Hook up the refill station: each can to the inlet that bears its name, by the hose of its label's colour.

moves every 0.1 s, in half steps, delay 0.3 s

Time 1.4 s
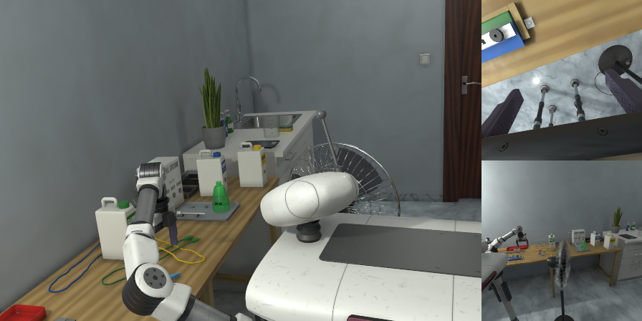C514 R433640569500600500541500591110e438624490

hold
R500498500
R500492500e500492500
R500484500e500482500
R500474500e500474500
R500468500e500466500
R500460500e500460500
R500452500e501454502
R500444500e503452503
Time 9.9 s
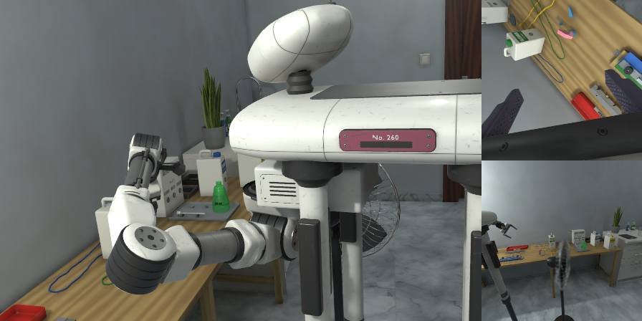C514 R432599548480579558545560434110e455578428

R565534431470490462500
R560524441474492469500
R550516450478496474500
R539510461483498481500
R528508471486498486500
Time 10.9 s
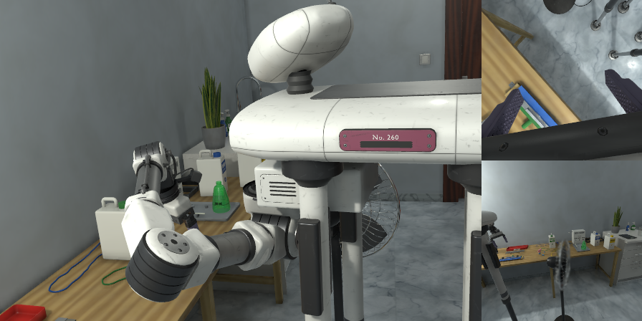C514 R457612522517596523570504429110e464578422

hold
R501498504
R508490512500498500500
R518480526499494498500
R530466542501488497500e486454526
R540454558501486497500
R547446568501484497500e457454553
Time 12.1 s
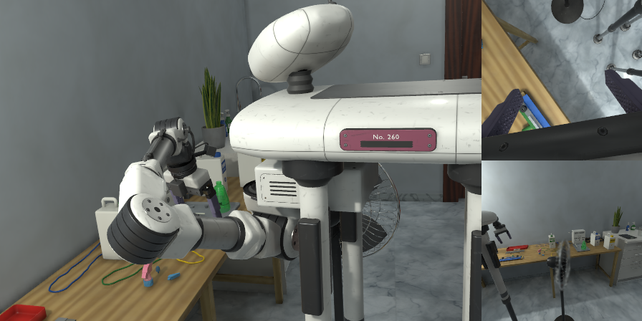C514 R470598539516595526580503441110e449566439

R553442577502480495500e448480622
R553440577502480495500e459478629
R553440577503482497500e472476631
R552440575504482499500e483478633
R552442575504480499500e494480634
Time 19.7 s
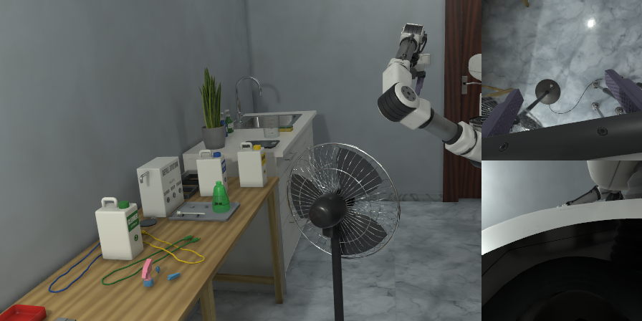C514 R642562694495593537599499514110e609552601

B502461501
B502458501
B502456500
B502456500
B502456500
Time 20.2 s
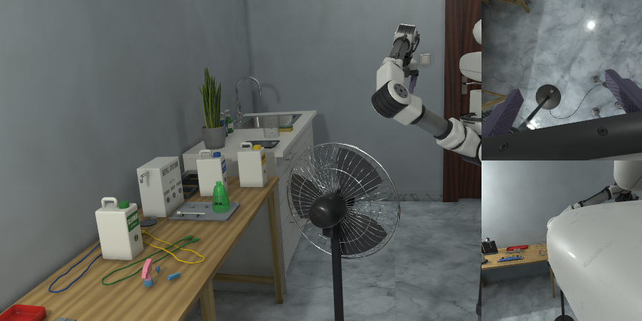C514 R641562712495593537599499514110e609552620

B502457500
B502459500
B502461500
B502464500
B501468500
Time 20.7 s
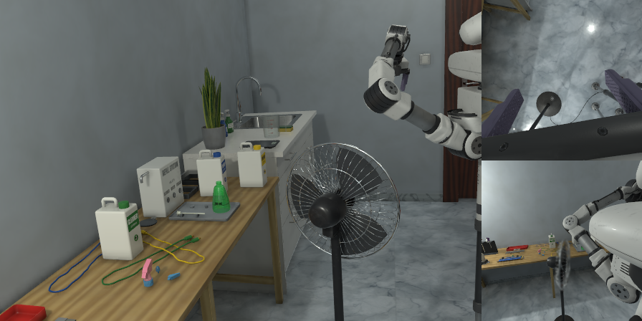C514 R641562735495593537599500514110e609552643

B501473500
B501477500
B501483500
B500489501
B500495501
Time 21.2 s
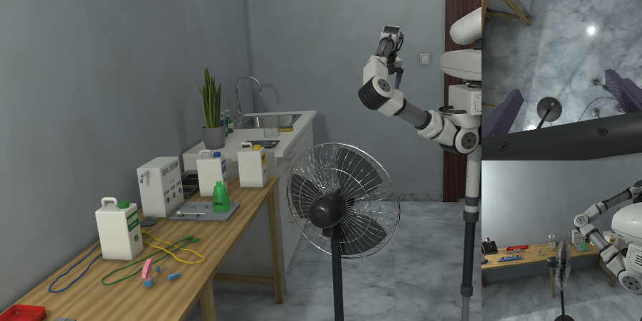C514 R641562751495593537599500514110e609552659

B501498501
B502497501
B504493503
B506490506
B508487508
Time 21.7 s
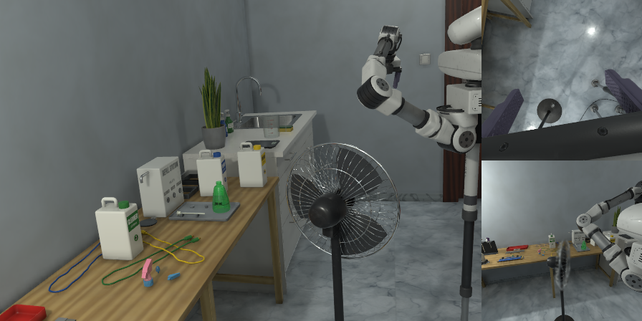C514 R640562754495593537599500515110e608552661

B510484510
B512481511
B513479513
B515476514
B516473516
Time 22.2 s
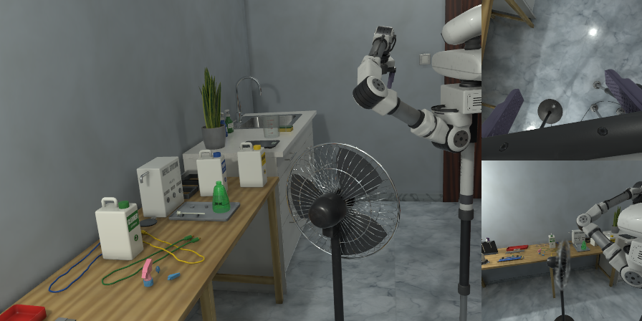C514 R634562758494593537598500518110e604552665

B518471517
B520469519
B522467520
B523464522
B523462523
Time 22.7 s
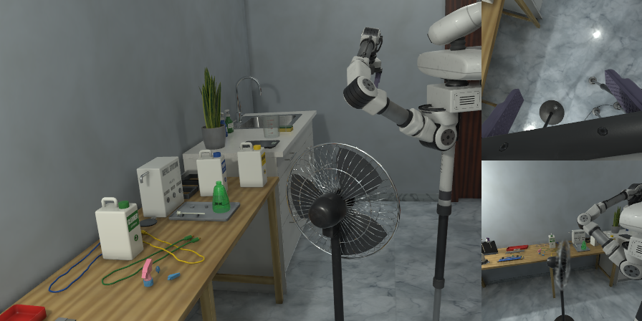C514 R621562766492593537597500523110e597552671

B524460524
B526459525
B527458526
B528457526
B529455527
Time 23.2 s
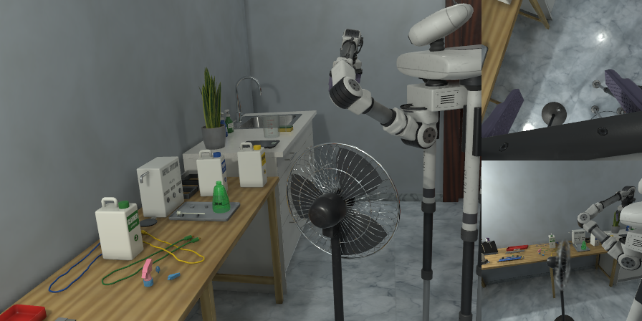C514 R601562775489593536595500531110e585552678

B530454528
B530454528
B530454528
B530453529
B530452529
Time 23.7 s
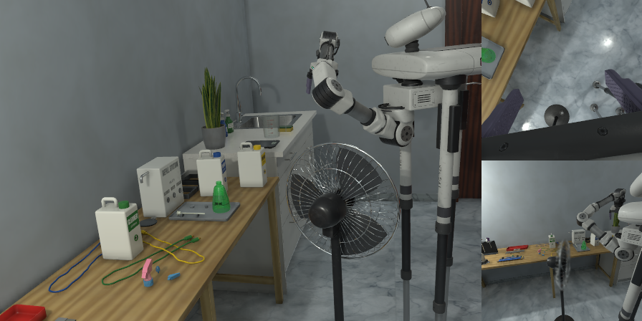C514 R579562783486593535592499540110e574552684

B530452529
B530453528
B530454528
B529455528
B529455528
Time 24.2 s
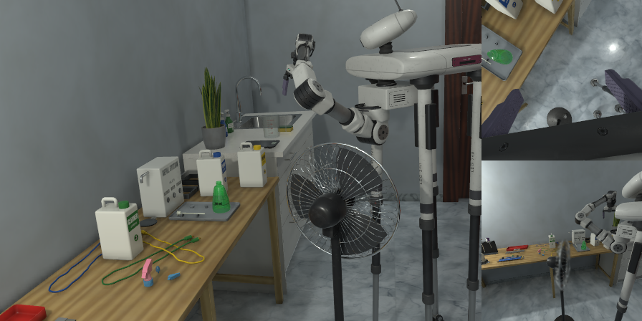C514 R551562791482593533587499550110e555552693

B528456527
B528457526
B526458525
B525460524
B524462523
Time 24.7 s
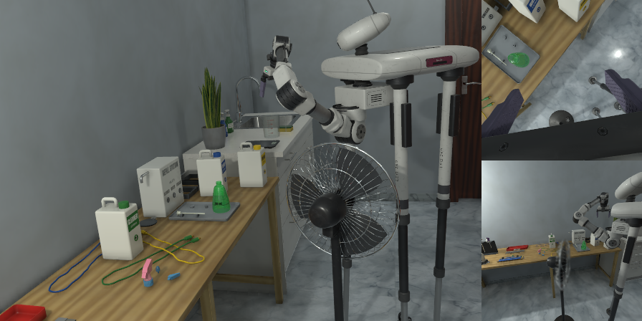C514 R525562794479593531581499558110e539552697

B523464522
B522465521
B521467519
B519470518
B517473517
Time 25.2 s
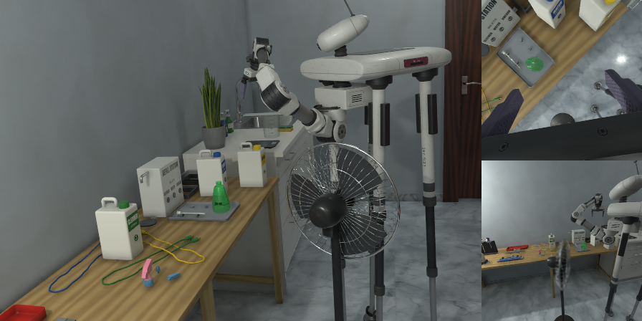C514 R504562795476593529576499565110e526552700

B515475515
B514478513
B512480512
B511483510
B509486509
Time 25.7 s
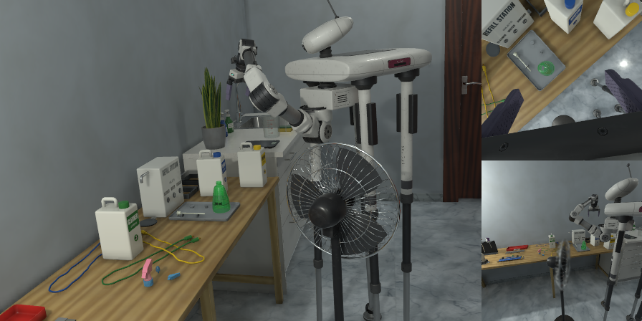C514 R489562795474593528573499569110e516552701

B507489507
B504492505
B503495502
hold
hold
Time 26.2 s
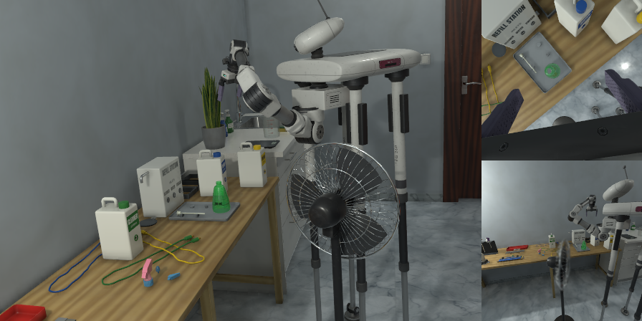C514 R481562795474593527571499571110e512552701

hold
hold
hold
hold
B501501499
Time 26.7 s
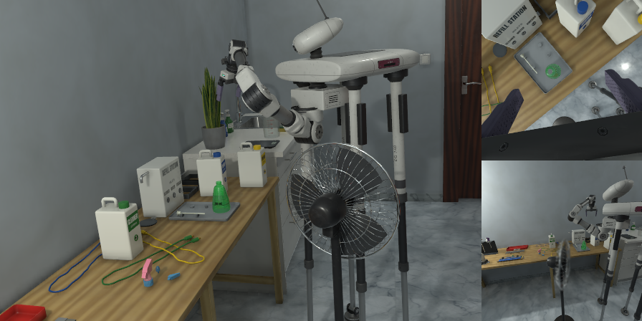C514 R481562795474593527570500571110e511552701

B510504495
B523510488
B533514483
B532514483
B521509489
hold
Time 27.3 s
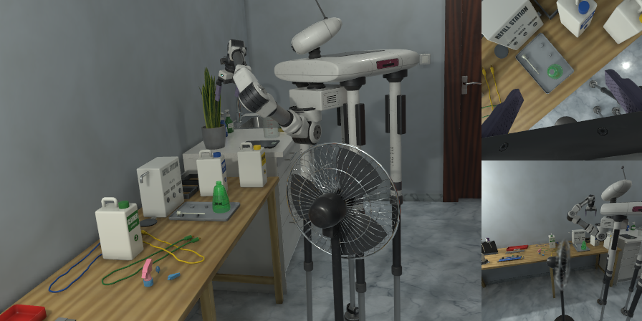C514 R477562792474593527572500569110e504552697

hold
hold
hold
hold
hold
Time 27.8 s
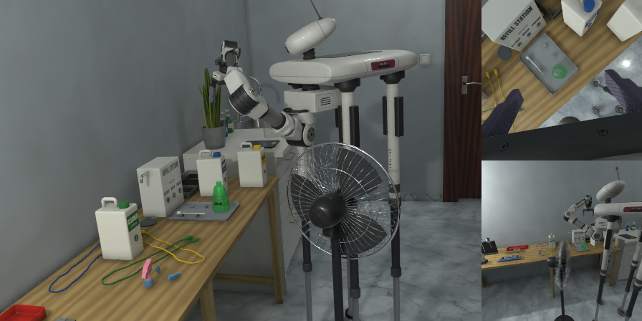C514 R474562789475593528574500567110e499552695

R500502500500500500493
R492510494
R481520488500500500474
R465538478501500502500
R451556469499500504460
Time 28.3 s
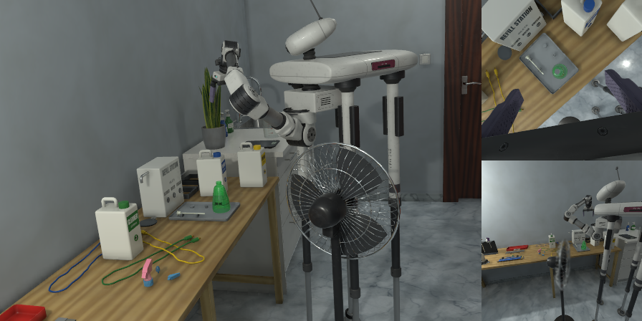C514 R474562789475593528574500568110e499552694

R439570460499498504463
R433576456499498504460e501558461
R431578454501500504471e504560463
R430580453499500504476e505560466
R429580455e503560471
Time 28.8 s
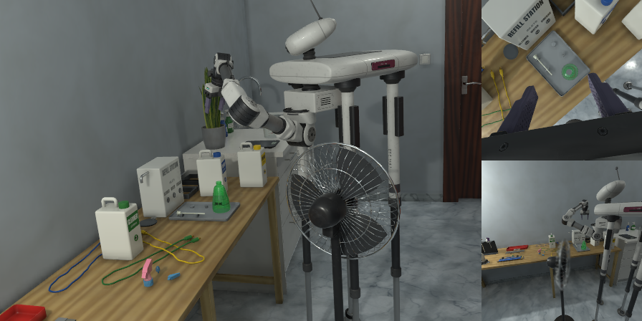C514 R460577781472592528573501568054e498564687

R429580455499498504500e504560475
R429578455e505558477
R431578454499500504500e505558479
R431578454499500504500e505554483
R431580454499498504500e505554485
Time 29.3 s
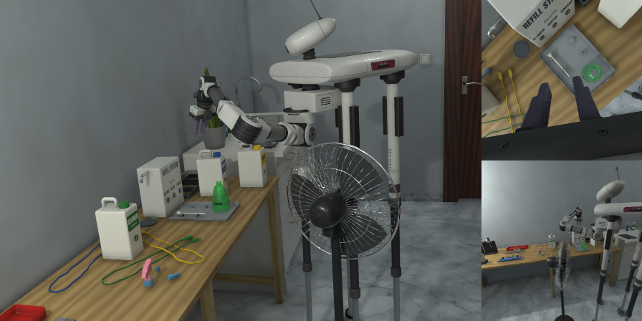C514 R444596770469591528573504568030e498577680

R431578454499498504500e506552487
R431578454500498506500e504550492
R429578455
R429578455499500504500
R429578455499500504500
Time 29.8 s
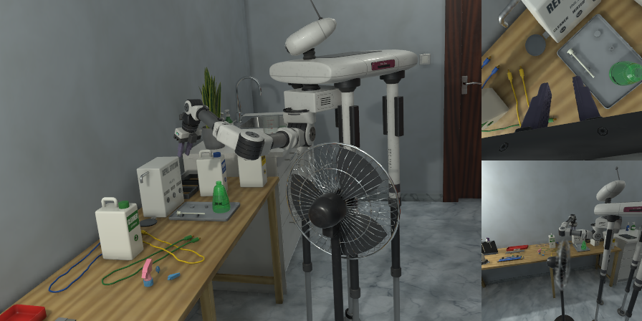C514 R424618757466590528572506569030e500594676

R432580456499500504500e494542506
R432578456500498506500e496536506
R432578456
R429578455499500504500
R429578455499500504500
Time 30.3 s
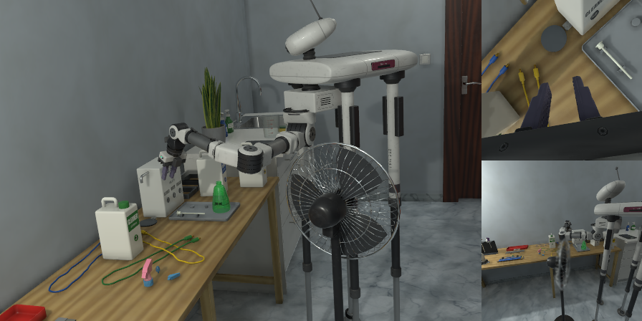C514 R407637747463589528572508569030e499605676

R430578457500500506500
R430578457500498506500e478534527
R432578456499498504500e475526530
R435576459499498504500
R443568471
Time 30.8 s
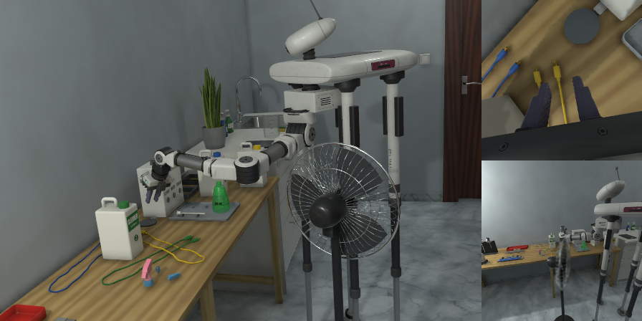C514 R387659734459587528571512569030e494617682

R455558482
R470540494499500503500
R483524500
R492510501
hold
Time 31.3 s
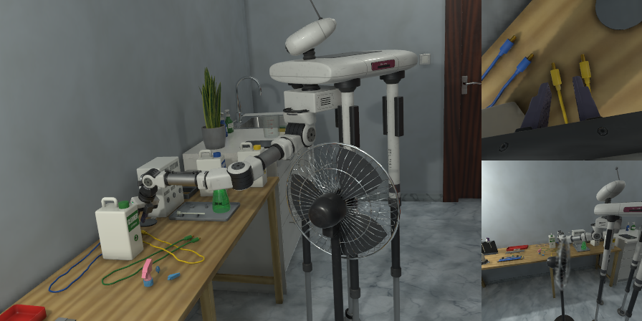C514 R374676727457586527571513570030e488624691

hold
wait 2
R496508499
R491516499
R487530498
R482538496502502499500
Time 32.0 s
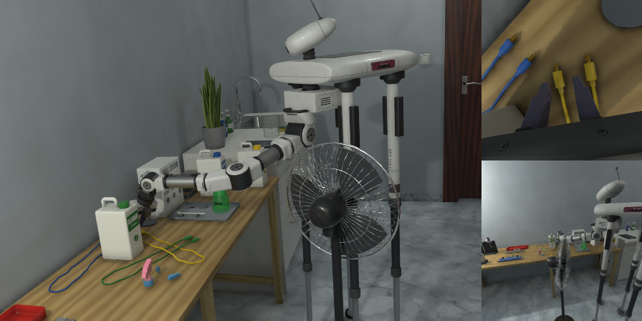C514 R373677727456586527570514570030e487624692

R484542497
R489538498
R494528500
R496516499
hold
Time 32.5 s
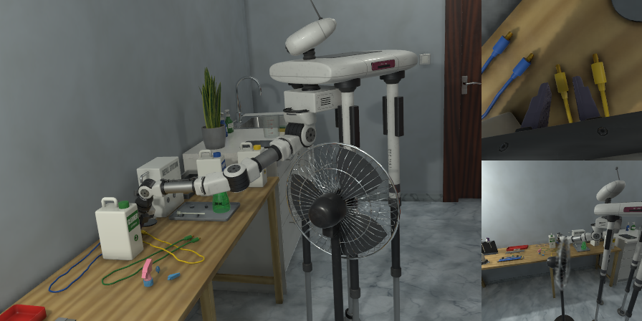C514 R369686726457586528571513569030e484628698

R499502498
hold
R500500500500500500470
hold
hold
hold
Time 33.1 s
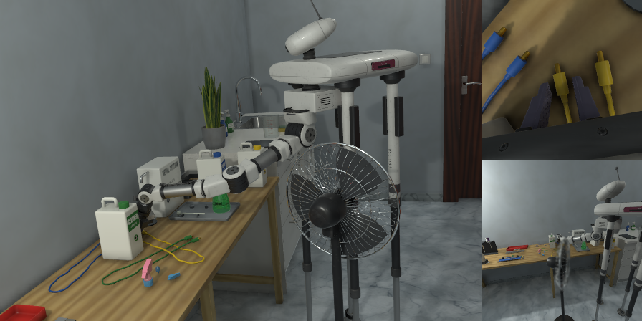C514 R369689726457586528571513569030e483629699

hold
hold
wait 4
R501490502e502488493
R503478503
R510464509500502500500
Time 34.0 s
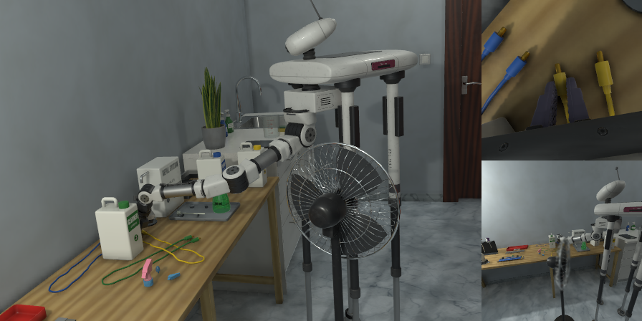C514 R369689726457586528571513569014e483629699

R521458522502504499500
R537462540503508497500
R552472558504512494500
R565488575506516494500e523506475
R574500584506518494500e522508477
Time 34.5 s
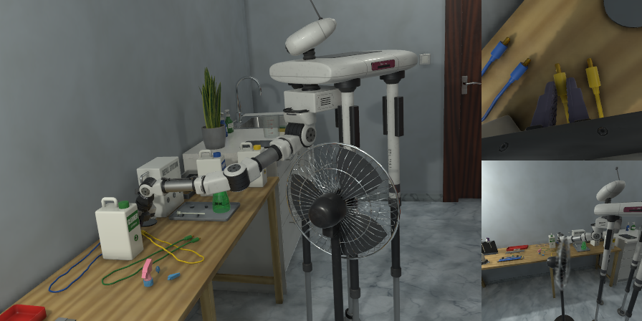C514 R373681731458586530573512567014e486626694

R579504586506520492500
R577502587506520492500
R574492582506514492500
R567476576504508492500e507498491
R557454565502498495500e502482489
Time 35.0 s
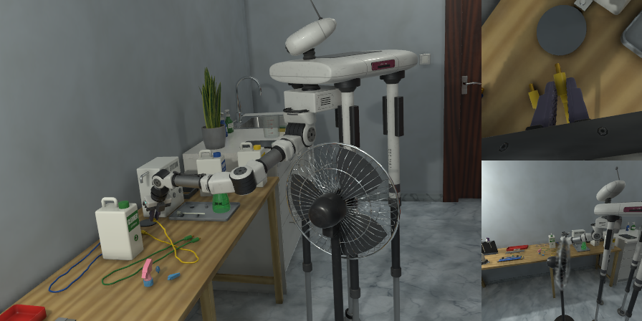C514 R391679752469586539583505555014e491629689

R548432557503490497500e500472487
R541416551502484499500e496464489
R538410548502480499500e491458493
R536410547500478500500e487456498
R534418549500478500500e481456507
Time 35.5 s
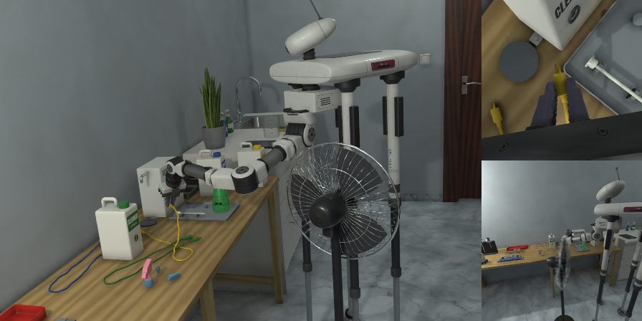C514 R406666768470587540581501558014e492624686

R533444558500476500500e474464518
R532472567500472500500
R534506577500468500500
R532532584502466499500
R531548589502464499500
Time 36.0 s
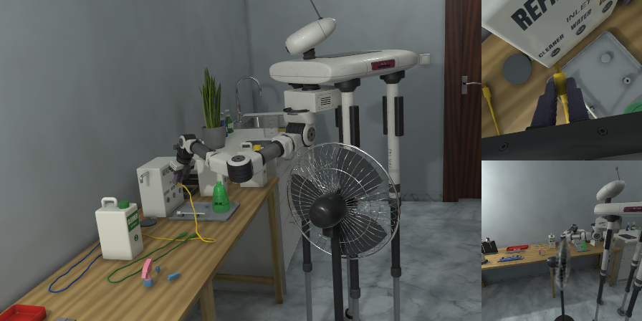C514 R414650781463587534569501572014e489616687

R531552589500464500500e455520575
R529554581501466502500e460520578
R525554570501470502500
R518554551500478500500
R509550531500488500500
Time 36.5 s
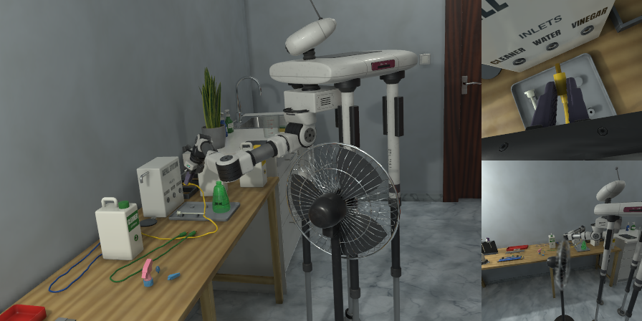C514 R422659802455587522544501590014e478618702

R501536515500494500500
R499524504
R498512501
hold
hold
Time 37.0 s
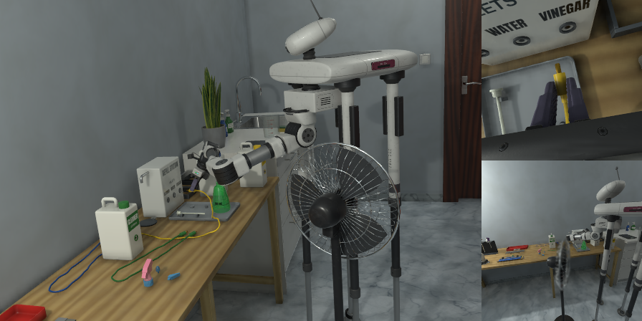C514 R425671812452586515531501595014e473625715

hold
R489502529502498499500e487494528
R477502555
R467502552
R461500529
R464500511
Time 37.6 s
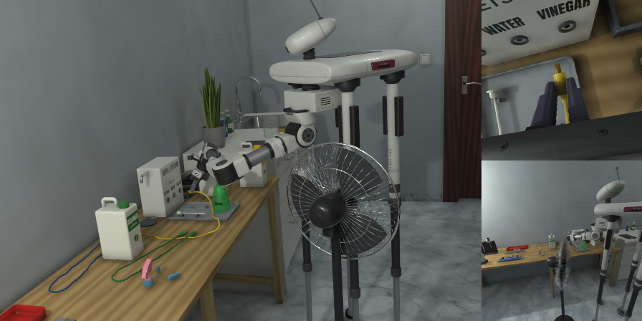C514 R424672816452587515530500595014e471625721

R471500508
R477500508
R483498506
R489498504
hold
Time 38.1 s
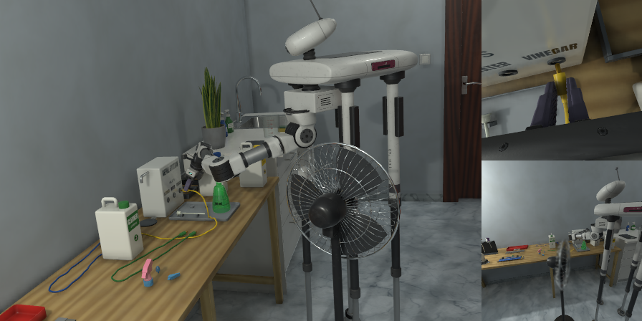C514 R415673822452587515530500595014e469625727

hold
R499498503500500500500
hold
hold
R489500506
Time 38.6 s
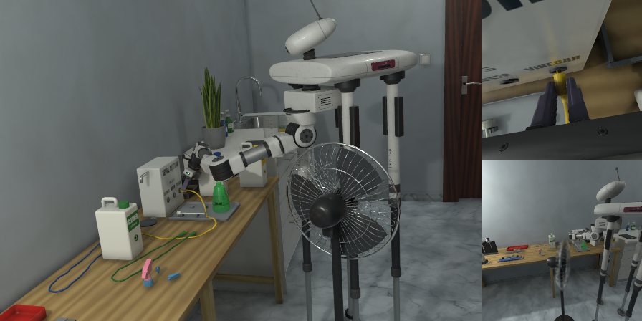C514 R413673822453587514530500596014e469624728

R481500507
R475500509e497494510
R474500509e497494510
R477500508e496492508
R477500508e499498503
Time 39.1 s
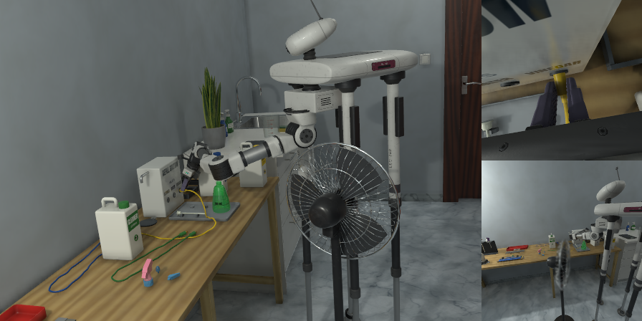C514 R412673823454588514529500596014e469624729

hold
hold
R489498504
R500498500
R503498501
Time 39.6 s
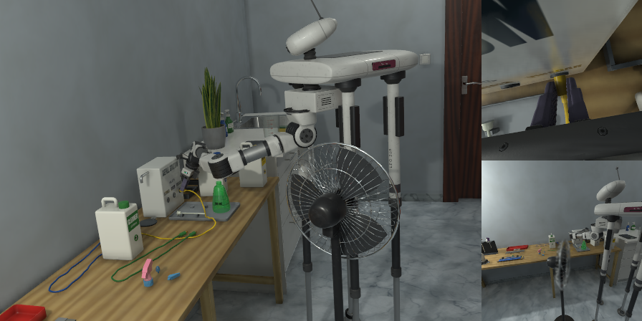C514 R412673823455589513529501596014e468623730

R503498501
hold
hold
R503498501501500502522
hold
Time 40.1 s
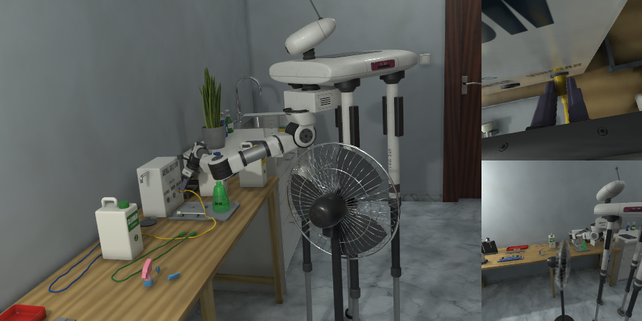C514 R412673823453587514529500596014e469623729

hold
hold
hold
hold
hold
hold
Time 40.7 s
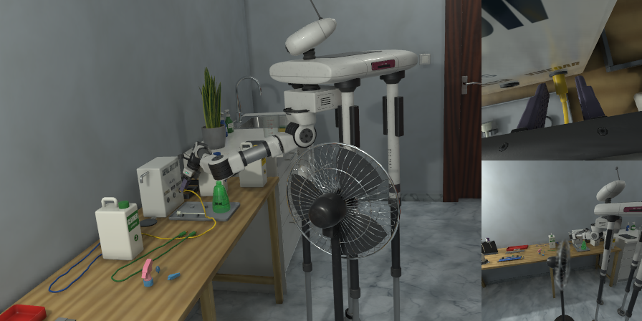C514 R412672823452587515529500596036e469624728

R502492499
R505482496
R507472483500502500500
R505468466
R497474444500504500500e512486445
R490486425500508500500e521490429
R482500407500510500500e532500417
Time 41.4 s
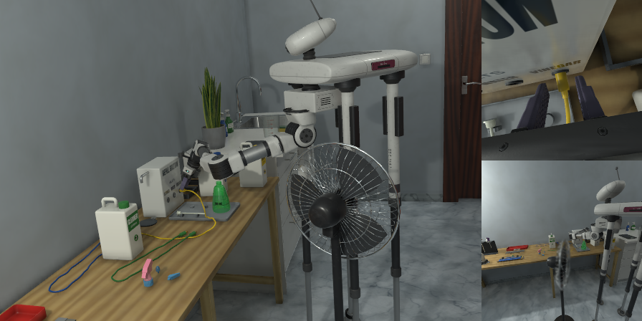C514 R413669821452587515530500595036e469622727

R475506399499512498500e538504416
R470510398499516498500e542504420
R468510399500522500500e544502425
R463512401500526500500e544500432
R457512403501528497500e538500446
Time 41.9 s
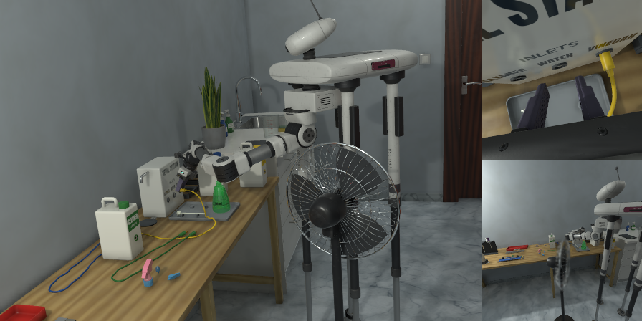C514 R410666801453587518536500593036e475621709

R449512410499522498500e526500465
R441512412500516500500e517498477
R435510417
R430508416500504500500
R428510422
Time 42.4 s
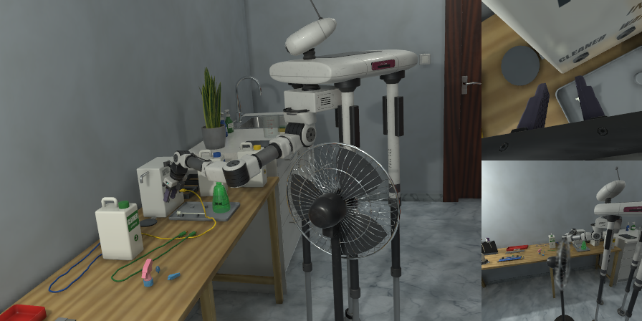C514 R398669774459587528556500583036e486621692

R427512420e486496515
R430514423e482496521
R435514430e480496526
R446522449500502500500
R458524466
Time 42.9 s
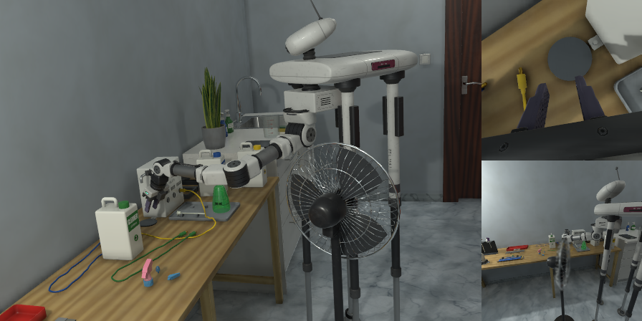C514 R382672755460587530559499581036e485621694

R476524485
R488518496
R494510502
R497504499
hold
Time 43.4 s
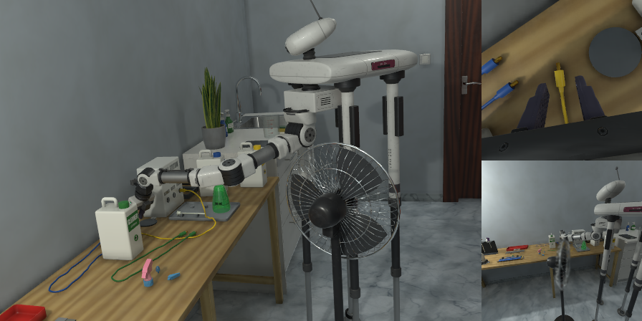C514 R369677743460587530560499580036e479622702

hold
R500508500500504500500
R497516499498508501500
R496528499498512501500
R494536500500512500500
